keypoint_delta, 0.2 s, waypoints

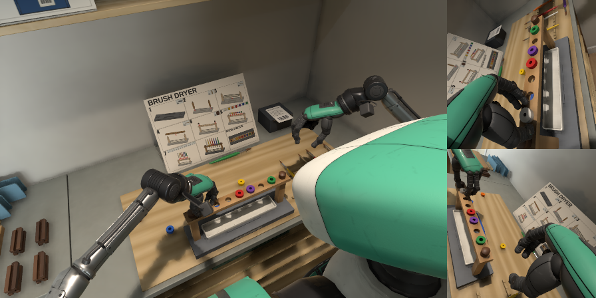R 220 513 599, -22 97 -11, -92 -17 34, 33, tips 15 23 124, 24 71 125, 6 71 125, -10 40 66, -21 39 60. L -83 602 442, -3 100 4, -56 2 -83, 32, tips 15 -23 124, 24 -70 125, 7 -70 126, -10 -41 62, -22 -40 56. Base. Camera 763, -3 66 75, 100 5 0

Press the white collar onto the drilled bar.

R500500500496499502504501498t500500500i500500500m500499500r500500500l500500500 L500499501498499496503499503t500500500i500500500m500500500r500500502l500500502 B500500500
